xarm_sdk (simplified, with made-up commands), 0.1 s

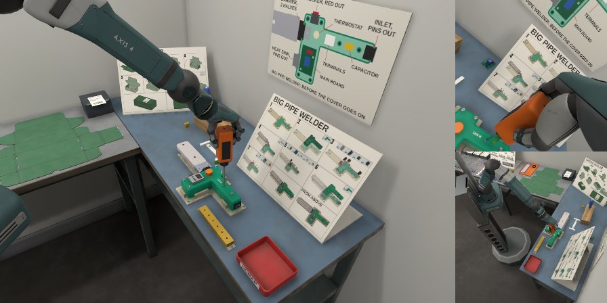R 491 -434 1032, 3 -1 -100, 67 -74 3, 36, tips 15 21 124, 20 74 125, 4 70 125. Base. Camera -181 -584 1520, 78 16 -61, 21 -98 1
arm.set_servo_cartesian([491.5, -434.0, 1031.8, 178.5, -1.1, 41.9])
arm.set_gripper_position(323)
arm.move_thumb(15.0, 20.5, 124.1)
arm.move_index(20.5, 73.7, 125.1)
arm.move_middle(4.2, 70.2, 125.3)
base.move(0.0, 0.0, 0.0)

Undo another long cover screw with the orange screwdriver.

arm.set_servo_cartesian([491.3, -434.3, 1031.5, 178.5, -1.2, 42.0])
arm.set_gripper_position(191)
arm.move_thumb(18.2, 54.7, 112.3)
arm.move_index(21.5, 52.7, 119.1)
arm.move_middle(4.2, 55.2, 120.3)
base.move(-0.1, 0.0, 0.0)
